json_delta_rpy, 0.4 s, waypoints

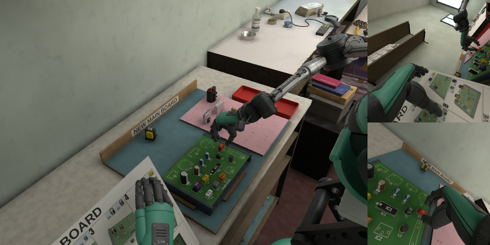R 452 -51 88, 7 3 -100, 100 -2 7, 26, tips 15 26 124, 24 67 125, 6 67 125, -10 41 63, -21 39 57. L 397 362 220, 74 -33 -59, -27 65 -71, 96, tips 15 12 123, 21 -106 124, 4 -106 125, -13 -107 122, -28 -104 102. Base. Camera 106 604 765, 48 -61 -63, -80 -60 -3

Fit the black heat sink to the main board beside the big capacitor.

{"right": {"position": {"x": 0.5, "y": 0.2, "z": 24.0}, "rotation": {"roll": 0.0, "pitch": 0.0, "yaw": 0.1}, "thumb": {"thumb_x": 0.1, "thumb_y": 0.1, "thumb_z": 0.3}, "index": {"index_x": 0.0, "index_y": 0.1, "index_z": 0.0}, "middle": {"middle_x": 0.0, "middle_y": 0.2, "middle_z": 0.1}, "ring": {"ring_x": 0.0, "ring_y": -1.0, "ring_z": 2.1}, "little": {"little_x": 0.7, "little_y": -0.3, "little_z": 1.7}}, "base": {"forward": -0.1, "left": 0.0, "turn_left": 0.0}}
